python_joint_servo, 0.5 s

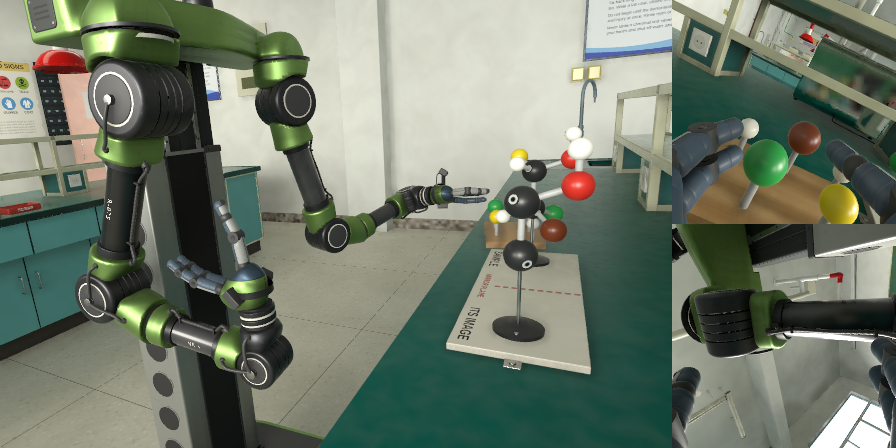R joints -3 -30 110 0 103 0, 153 -217 1023, -68 -3 73, -73 -4 -68, 126, tips 0 -75 146, 12 74 147, -12 74 147. L joints 62 10 94 102 -86 29, 517 594 954, 98 21 0, 20 -92 34, 63, tips 0 41 145, 12 -39 146, -12 -39 146. Torso joints 510. Base. Camera 660 -743 1197, -42 88 -23, 91 42 -7
right.servo_j([-0.048, -0.527, 1.922, 0.001, 1.804, 0.001])
right.gripper.move(0.126)
right.move_thumb(0.000, -0.075, 0.146)
right.move_index(0.012, 0.074, 0.147)
right.move_middle(-0.012, 0.074, 0.147)
left.servo_j([1.090, 0.167, 1.638, 1.779, -1.500, 0.499])
left.gripper.move(0.063)
left.move_thumb(0.000, 0.041, 0.145)
left.move_index(0.012, -0.039, 0.146)
left.move_middle(-0.012, -0.039, 0.146)
torso.move(0.510)
base.move(0.000, 0.000, 0.000)

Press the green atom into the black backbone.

left.servo_j([1.056, 0.197, 1.521, 1.783, -1.486, 0.401])
